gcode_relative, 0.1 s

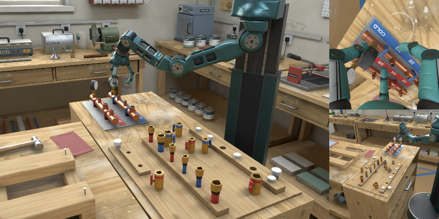R 262 -592 119, -2 -5 -100, 31 95 -6, 69, tips 0 -44 152, 37 21 152, -37 21 152. Base. Camera 1513 369 594, -81 -45 -37, -49 87 3

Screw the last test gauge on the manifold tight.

G91 G1 X1.0 Y4.8 Z-0.5 A0.0 B0.0 C0.0 S68.4
